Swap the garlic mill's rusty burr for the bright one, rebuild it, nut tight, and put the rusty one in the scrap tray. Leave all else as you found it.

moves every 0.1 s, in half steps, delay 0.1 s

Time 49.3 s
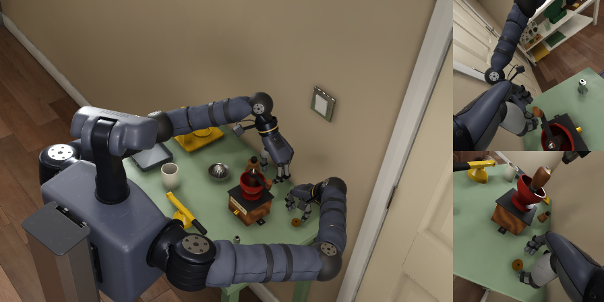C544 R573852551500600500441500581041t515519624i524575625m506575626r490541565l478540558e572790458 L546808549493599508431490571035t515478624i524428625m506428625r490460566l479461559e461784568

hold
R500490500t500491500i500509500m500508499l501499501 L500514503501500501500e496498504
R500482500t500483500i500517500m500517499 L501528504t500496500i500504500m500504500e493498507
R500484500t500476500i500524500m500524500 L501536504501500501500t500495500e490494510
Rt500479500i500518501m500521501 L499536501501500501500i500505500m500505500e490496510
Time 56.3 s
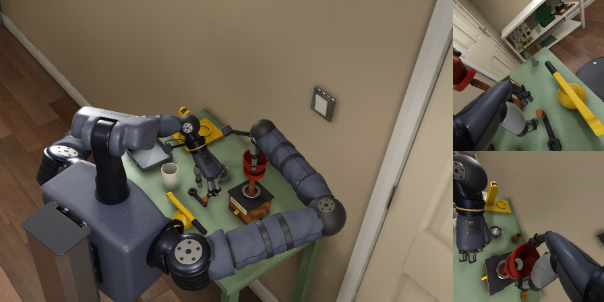C544 R535804563500600500512500599072t515504624i524591626m506592625r490542557l478541552e569759468 L497848567500600499432501573036t515479624i524428626m506427625r490460566l479461559e405807586

R523470492500498500500 L501460499500484500500
R549488484500496500500 L507436499500472500500e493468513
R573496475500494500500 L520416498501462501500
R591502468500492500500 L536410494501456501500
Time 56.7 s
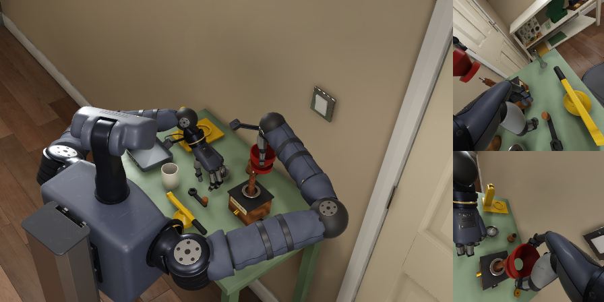C544 R544799561500600499509501600072t515504624i524591626m506592625r490542556l478542551e571758461 L499835568500600499419501558035t515478624i523428626m506428625r490460566l479461559e404801588

R600502469500490500500 L551412490500452500500
R603502469500490500500 L567424492500452500500
R601502467500492500500e508514456 L578434492500454500500
R600500469500492500500e505510465 L584440489500454500500
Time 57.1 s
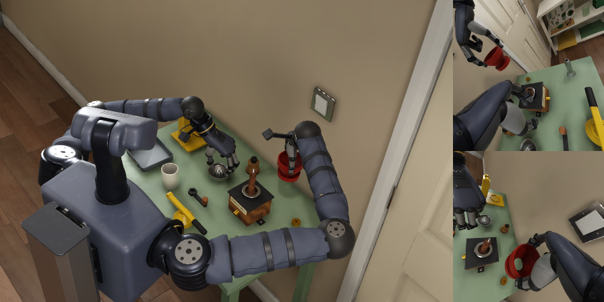C544 R563799555500600499503501600072t515504624i524591626m506592625r490542556l478542551e573762454 L511820566500600499405500531035t515478624i523428626m506428625r490460566l479461559e411795590

R593500470500492500500e503510475 L585444488501456499500
R573500475500494500500 L582454488501456499500
R550500483501496499500 L574466491500456500500
R524500494 L550488494500464500500
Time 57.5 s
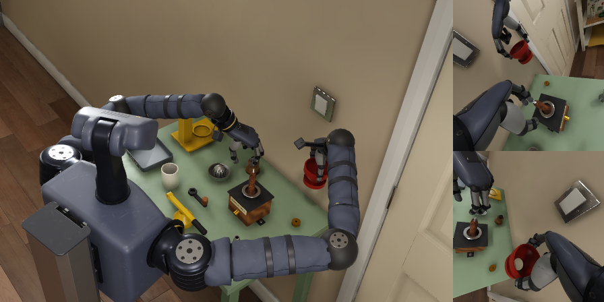C544 R581799549500600500498500600072t515504624i524591626m506592625r490542556l478542551e574764448 L529809564500600500400500498035t515478624i523428626m506428625r490460566l479461559e429787588

R507498499 L528506498501476499500
L511508500501488499500
hold
L499500499
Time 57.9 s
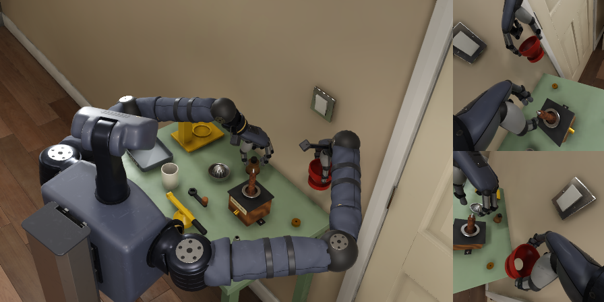C544 R583799548500600500497500600072t515504624i524591626m506592625r490542556l478542551e574765447 L534809564500600500402500483035t515478624i523428626m506428625r490460566l479461559e437784585

L499500499500500500500
hold
hold
L499522499
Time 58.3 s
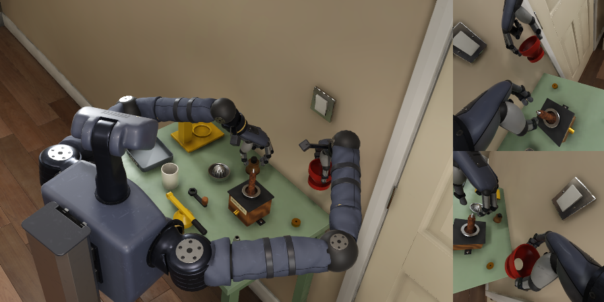C544 R583799548500600500497500600072t515504624i524591626m506592625r490542556l478542551e574765447 L534809563500600500402500483035t515478624i523428626m506428625r490460566l479461559e437784585

L500544497t500497500i500506500m500504500
L500554497t500496500m500505500
L500556500t500496500i500507500m500505500
L499552501t500496500i500507500m500505500e492520500
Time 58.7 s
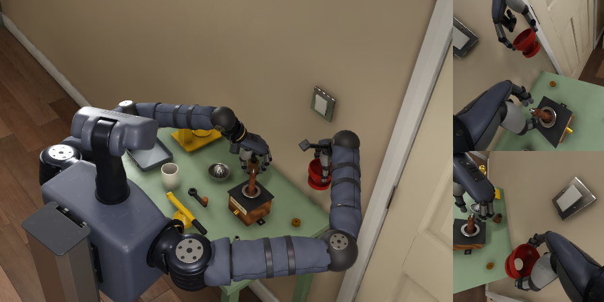C544 R583799548500600500497500600072t515504624i524591626m506592625r490542556l478542551e574765447 L534818563500600500402500483027t515475624i523434626m506432625r490460566l479461559e436789585

L499542501t500496500i500507500m500505500
L500524500i500507499m500505500
Lt500496500i500507499m500505500
Lt500496500i500501499m500505500
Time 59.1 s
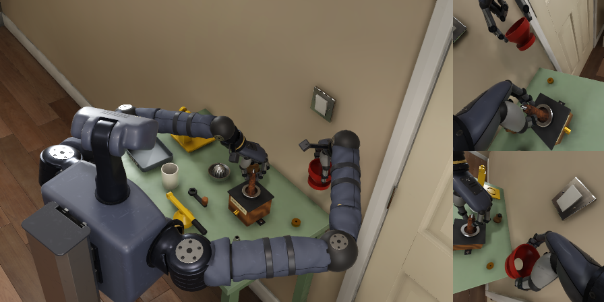C544 R583799548500600500497500600072t515504624i524591626m506592625r490542556l478542551e574765447 L535826563500600500402500483017t515471624i524440626m506438626r490460566l479461559e435792584

Lt500501500m500506500
Lt500495499i499504499m500503499
L497500500t501486495i499509497m500506496r500500497l500500498
Lt501480494i498512497m499508495
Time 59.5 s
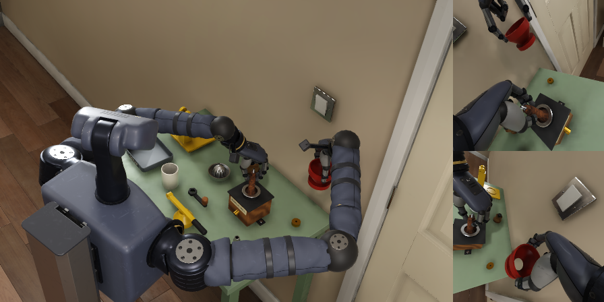C544 R583799548500600500497500600072t515504624i524591626m506592625r490542556l478542551e574765447 L535826563500600500402500483015t515471624i524441626m506440626r490460566l479461559e435793584

Lt501482495i498510497r500500497l501500497
Lt501484495r500500497
L499494501r500500497l501499498
L499476501i498510496l500500498
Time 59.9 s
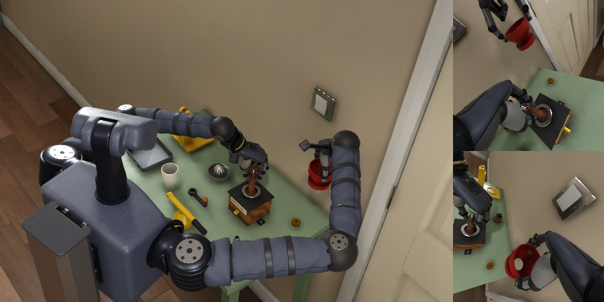C544 R583799548500600500497500600072t515504624i524591626m506592625r490542556l478542551e574765447 L534826563500600500402500483012t516468624i524442626m505440625r490460562l479461556e435793584

L499450501t501484495i498511496m500509496r500500497l500500498
L499430499t501481493i498512495m500510495l500500498
L499420499t502478492i497513495m500511495r500499497l500499498
L499420501t502477491l500499498
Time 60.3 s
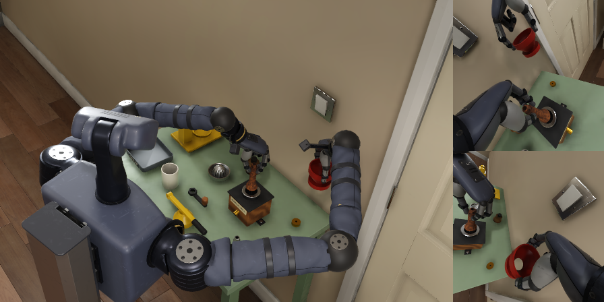C544 R583799548500600500497500600072t515504624i524591626m506592625r490542556l478542551e574765447 L534815563500600500402500483011t515468624i524443625m505441625r490460559l479460553e436788585

L500418500t502480492i497511495r500499498l500499498
L499420499t502478492i497513495r500499498
L497426500l500499499
L487446507501494501500r499499499
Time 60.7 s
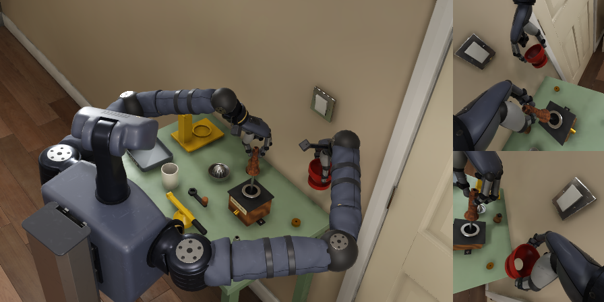C544 R583799549500600500497500600072t515504624i524591626m506592625r490542556l478542551e574765447 L534798563500600500402500483011t515468624i524443625m505440625r490459557l478459551e439780585

L474472516501488501500r499498499e481478509
L451502533500484500500e451498521
L431526546500482500500
L418538556500478500500
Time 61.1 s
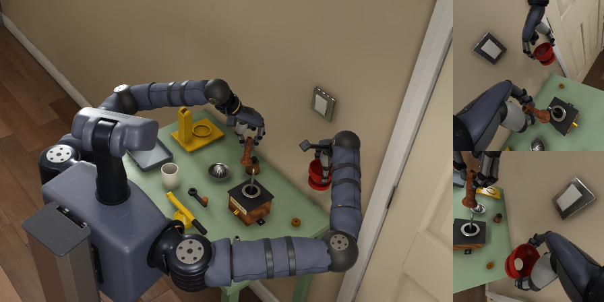C544 R583800548500600500497500600072t515504624i524591626m506592625r490542556l478542551e574765447 L525796570500600501404500472011t514468624i523443625m505440625r490457556l478458551e430777588

L415540559500478500500
L414540557500478500500
L414540557499478501500
L414540557499478501500
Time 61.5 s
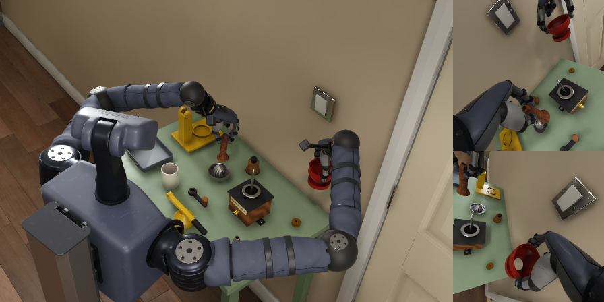C544 R583799548500600500497500600072t515504624i524591626m506592625r490542556l478542551e574765447 L506805582500600500410500456011t514468624i523443625m505440625r490457556l478458551e410783592

L414542557500478500500e405516499
L414542557501478501500e401510495
L414540557500476503500e410508489
L414540557499476501500e410508484
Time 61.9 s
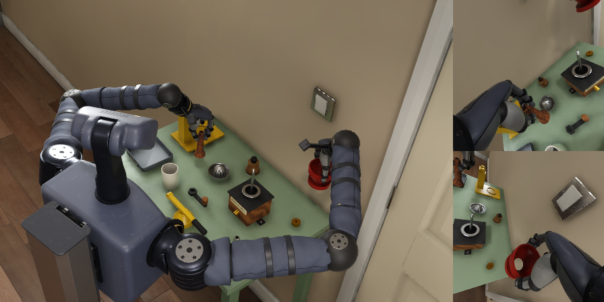C544 R583799549500600500497500600072t515504624i524591626m506592625r490542556l478542551e574765447 L488814595500600500419500442011t514468624i523443625m505440625r490457556l478458551e390786591

L415540559500478500500t504478492e411504479
L414540557501478501500
L412540559501478501500
L412540559500478500500
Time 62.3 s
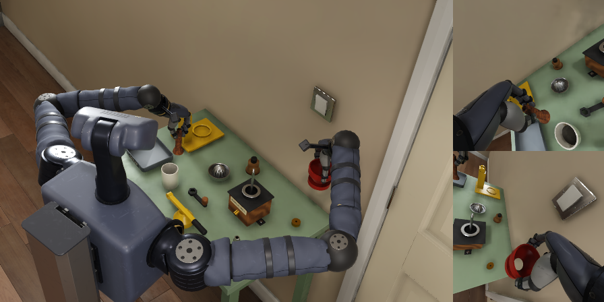C544 R583799549500600500497500600072t515504624i524591626m506592625r490542556l478542551e574765447 L471822606500600500428500430011t515468624i523443625m505441625r490457556l478458551e376787587

L414540557500478500500
L416538557500478500500
L421536553500478500500
L437530541500482500500
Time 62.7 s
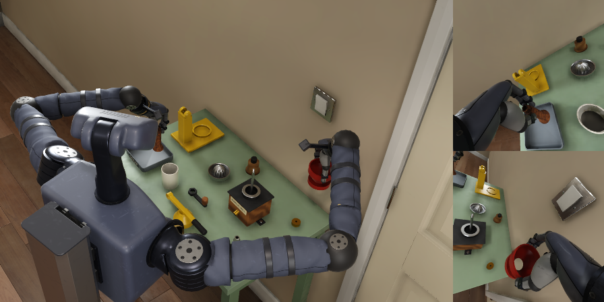C544 R583799549500600500497500600072t515504624i524591626m506592625r490542556l478542551e574765447 L453831618500600500441500419011t515468624i523443625m505441625r490457556l478458551e361786580

L457520527500488500500
L480508514
hold
L500498500
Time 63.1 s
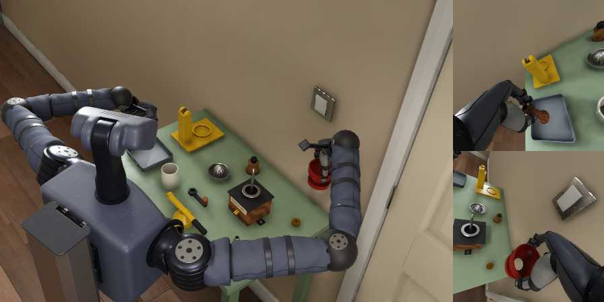C544 R583799549500600500497500600072t515504624i524591626m506592625r490542556l478542551e574765447 L445835623500600500447500415011t515468624i523443626m505441625r490457556l478458551e355784576

hold
L500500500
L504512499503500500500
L507524496
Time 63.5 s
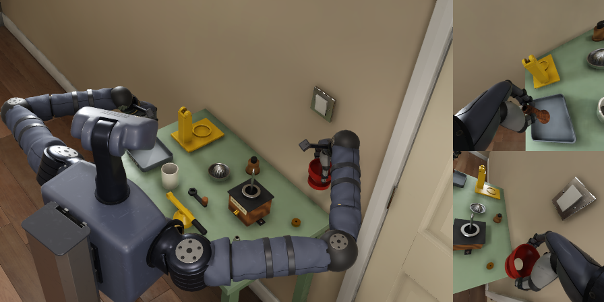C544 R583799548500600500497500600072t515504624i524591626m506592625r490542556l478542551e574765447 L445836623500600501447500415011t515468624i523443626m505441625r490457556l478458551e355785576

L506532497
L503534500501500499500
L500532500
L499526499t502483494i498510496m500508496
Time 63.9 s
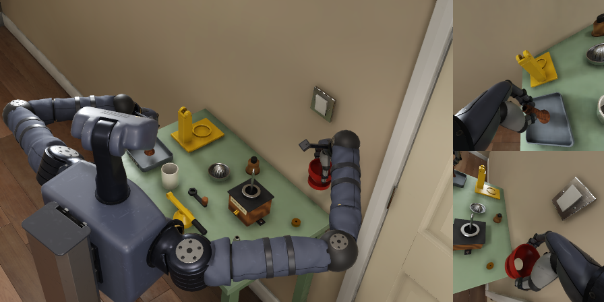C544 R583799549500600500497500600072t515504624i524591626m506592625r490542556l478542551e574765447 L446843623500600501447501415011t515468624i523443626m505441625r490457556l478458551e356787577

L499518499t501494499i499504499m500503499
L501510499t500501500i500499500m500499500
Lt500502500i500498500m500498500
Lt500503500i500497500m500497500
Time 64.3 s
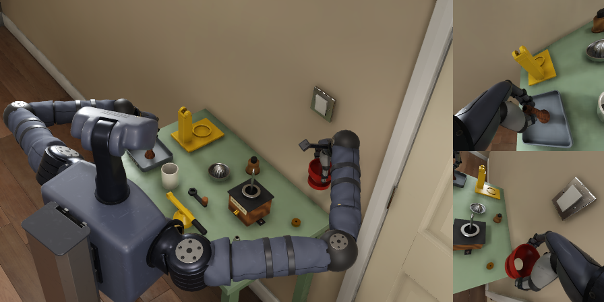C544 R583799549500600500497500600072t515504624i524591626m506592625r490542556l478542551e574765447 L446846623501600501447501415015t515470624i524442626m505439625r490457556l478458551e356788576

Lt500504500i500496500m500496500
L499496499t500509500i500487500m500489500r500502504l500502504
L499476499t500506500i500489500m501491500r500501504l500501503
L500454500m501494500r500502507l501502506e496478501
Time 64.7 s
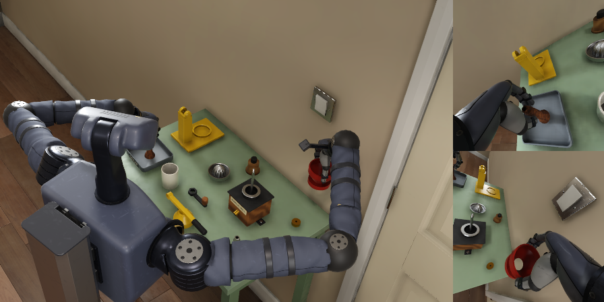C544 R583799548500600500497500600072t515504624i524591626m506592625r490542556l478542551e574765447 L446845623500600501447501415029t515476624i524434626m505432625r490458558l478459553e356788576

L501444499r500500504l501500503e496478501
L503450492500502500500r500500504l500500503
L516470474500508500500r500500502l500500502
L534488451500512500500r500500502
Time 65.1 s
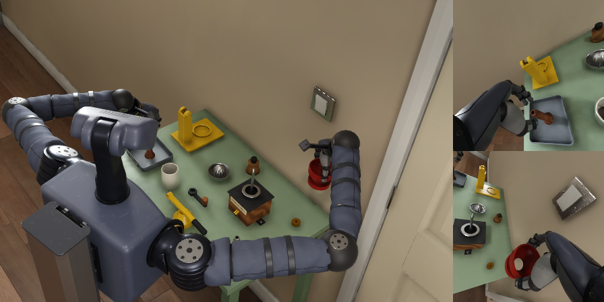C544 R583799548500600500497500600072t515504624i524591626m506592625r490542556l478542551e574765447 L447835622501600502446502416035t515478624i524429626m506428625r490459563l478460557e355784577

L550498431499516501500
L559500417499518501500r500500501l501500501
L563500410500520500500r500501501
L565502408500520500500
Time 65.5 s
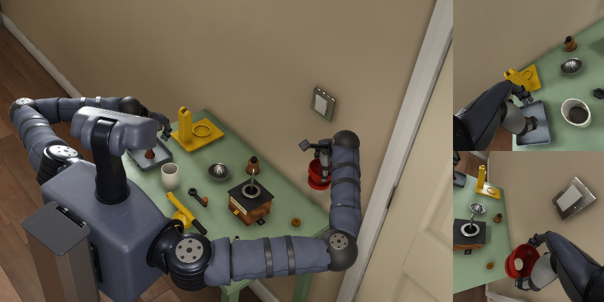C544 R583799548500600500497500600072t515504624i524591626m506592625r490542556l478542551e574765447 L458834606500600501436501423035t515478624i524429626m506428625r490459565l479460559e360787579

L565502408500520500500r500501501l500501501
L565502408499520501500e566522526
L565502408499520501500
L563500407500520500500
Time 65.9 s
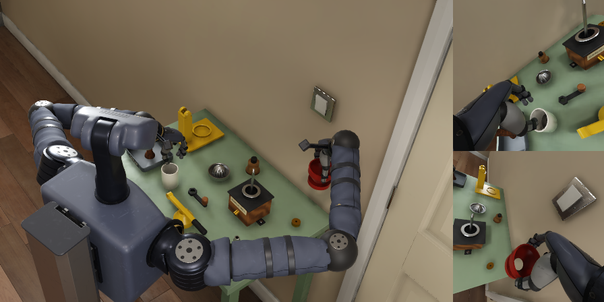C544 R583799548500600500497500600072t515504624i524591626m506592625r490542556l478542551e574765447 L472834587500600501425501434035t515478624i524429626m506428625r490460566l478461560e372792584

L563500407500520500500
L565500408500520500500
L565502408500520500500e599520508
L565500408499520499500
